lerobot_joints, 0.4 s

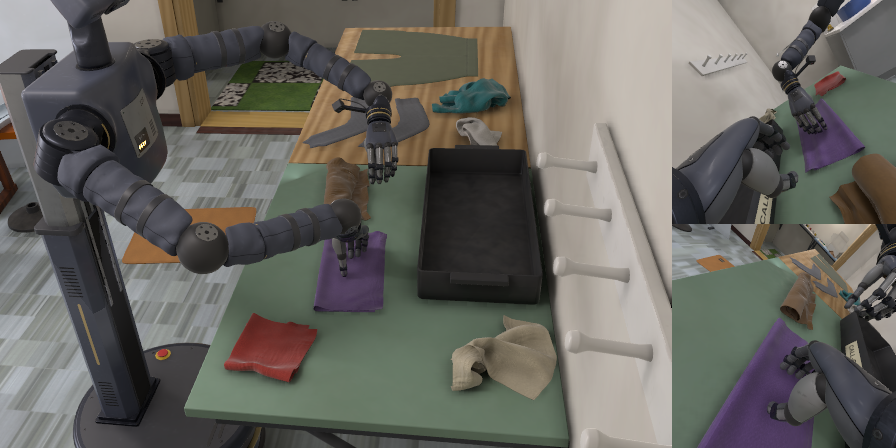R joints 64 22 -80 68 100 -59 -59, 558 -24 22, -1 0 -100, -6 100 0, 52, tips 15 14 125, 21 81 126, 4 80 126, -13 80 122, -28 83 109. L joints 89 43 -114 65 -13 55 86, 607 181 132, 2 -38 -93, -16 91 -37, 34, tips 15 -23 125, 21 -72 126, 4 -72 126, -13 -72 122, -27 -74 109. Torso joints 704. Base. Camera 801 -1345 1019, -16 82 -55, 99 15 -6
{"right_j1.pos": 64.4, "right_j2.pos": 22.4, "right_j3.pos": -80.2, "right_j4.pos": 68.4, "right_j5.pos": 100.0, "right_j6.pos": -58.6, "right_j7.pos": -59.3, "right_grip.pos": 54, "right_thumb_x.pos": 14.6, "right_thumb_y.pos": 13.5, "right_thumb_z.pos": 124.6, "right_index_x.pos": 20.9, "right_index_y.pos": 80.5, "right_index_z.pos": 125.7, "right_middle_x.pos": 4.1, "right_middle_y.pos": 80.3, "right_middle_z.pos": 125.8, "right_ring_x.pos": -12.9, "right_ring_y.pos": 80.4, "right_ring_z.pos": 121.7, "right_little_x.pos": -27.8, "right_little_y.pos": 83.1, "right_little_z.pos": 109.2, "left_j1.pos": 88.5, "left_j2.pos": 42.5, "left_j3.pos": -113.5, "left_j4.pos": 64.9, "left_j5.pos": -13.1, "left_j6.pos": 55.3, "left_j7.pos": 85.7, "left_grip.pos": 36, "left_thumb_x.pos": 14.6, "left_thumb_y.pos": -22.5, "left_thumb_z.pos": 124.6, "left_index_x.pos": 20.8, "left_index_y.pos": -71.6, "left_index_z.pos": 125.7, "left_middle_x.pos": 4.1, "left_middle_y.pos": -71.8, "left_middle_z.pos": 125.6, "left_ring_x.pos": -12.8, "left_ring_y.pos": -72.2, "left_ring_z.pos": 121.8, "left_little_x.pos": -27.3, "left_little_y.pos": -74.5, "left_little_z.pos": 109.0, "t1.pos": 703.7, "forward.pos": 0.0, "left.pos": 0.0, "turn_left.pos": 0.0}

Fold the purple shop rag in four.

{"right_j1.pos": 63.7, "right_j2.pos": 21.7, "right_j3.pos": -80.1, "right_j4.pos": 66.8, "right_j5.pos": 100.1, "right_j6.pos": -58.6, "right_j7.pos": -60.8, "right_grip.pos": 54, "right_thumb_x.pos": 14.7, "right_thumb_y.pos": 13.2, "right_thumb_z.pos": 124.6, "right_index_x.pos": 20.8, "right_index_y.pos": 80.7, "right_index_z.pos": 125.7, "right_middle_x.pos": 4.1, "right_middle_y.pos": 80.2, "right_middle_z.pos": 124.7, "right_ring_x.pos": -12.8, "right_ring_y.pos": 80.6, "right_ring_z.pos": 121.7, "right_little_x.pos": -27.8, "right_little_y.pos": 83.3, "right_little_z.pos": 109.2, "left_j1.pos": 88.5, "left_j2.pos": 42.4, "left_j3.pos": -113.5, "left_j4.pos": 64.7, "left_j5.pos": -13.1, "left_j6.pos": 55.4, "left_j7.pos": 85.6, "left_grip.pos": 36, "left_thumb_x.pos": 14.8, "left_thumb_y.pos": -22.3, "left_thumb_z.pos": 124.6, "left_index_x.pos": 20.8, "left_index_y.pos": -71.6, "left_index_z.pos": 125.7, "left_middle_x.pos": 4.1, "left_middle_y.pos": -71.3, "left_middle_z.pos": 125.6, "left_ring_x.pos": -12.8, "left_ring_y.pos": -71.7, "left_ring_z.pos": 121.7, "left_little_x.pos": -27.4, "left_little_y.pos": -73.9, "left_little_z.pos": 109.0, "t1.pos": 703.7, "forward.pos": -0.1, "left.pos": 0.0, "turn_left.pos": 0.0}
